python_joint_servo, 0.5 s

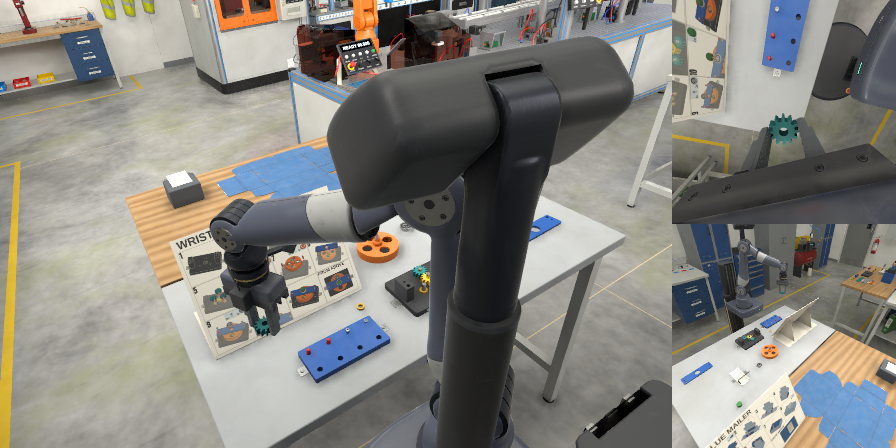R joints -36 16 91 -1 74 96, 371 221 231, 0 -1 -100, -87 -50 1, 39. Torso joints 526. Base. Camera -221 353 834, 74 -38 -56, -50 -86 -8
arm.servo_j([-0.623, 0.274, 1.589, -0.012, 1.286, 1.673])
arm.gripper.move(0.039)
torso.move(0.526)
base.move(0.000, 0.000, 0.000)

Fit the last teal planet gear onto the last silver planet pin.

arm.gripper.move(0.000)
base.move(0.026, -0.158, -0.002)
